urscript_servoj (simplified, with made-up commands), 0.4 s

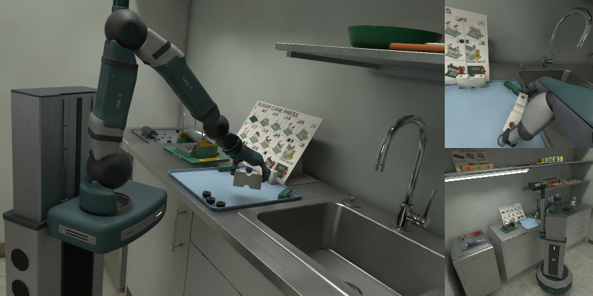R joints -50 -2 138 -3 45, 326 376 996, -14 50 -86, 96 27 0, 86, tips 15 -3 124, 22 98 125, 4 98 126. Torso joints 571. Base. Camera 629 -743 1371, -33 91 -25, 92 37 12
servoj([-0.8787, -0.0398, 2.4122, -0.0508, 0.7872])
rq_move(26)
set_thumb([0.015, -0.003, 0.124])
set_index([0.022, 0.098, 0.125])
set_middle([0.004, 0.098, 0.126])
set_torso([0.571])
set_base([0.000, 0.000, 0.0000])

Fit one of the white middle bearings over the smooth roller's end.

servoj([-0.8836, -0.0415, 2.4118, -0.0494, 0.7900])
rq_move(66)
set_thumb([0.018, 0.037, 0.122])
set_index([0.021, 0.069, 0.126])
set_middle([0.004, 0.084, 0.125])
set_base([-0.019, -0.001, 0.0932])
